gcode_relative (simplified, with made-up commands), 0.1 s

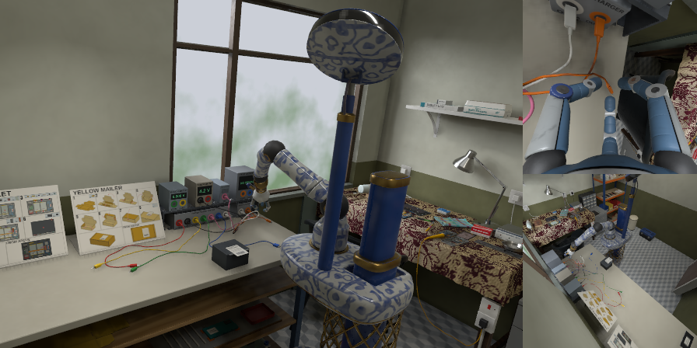R 669 -135 91, 35 -39 -85, -36 -90 26, 28, tips 0 -22 147, 19 11 147, -19 11 147. Base. Camera -876 1141 818, 75 -61 -26, -61 -79 9

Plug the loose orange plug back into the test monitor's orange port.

G91 G1 X-1.1 Y-2.3 Z-1.3 A0.5 B0.4 C-3.6 S28.7
